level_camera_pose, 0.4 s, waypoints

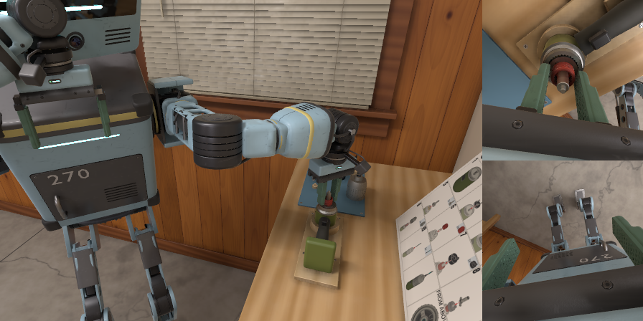R -317 245 550, 0 100 0, -92 0 -40, 110. L 224 507 708, 0 100 0, -91 0 -41, 30. Base. Camera 615, -1 48 88, 100 1 0
R421561387500600500408500460110 L556627427500600500409500459030 B500500500

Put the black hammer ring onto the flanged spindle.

L556625427499600500408499461040
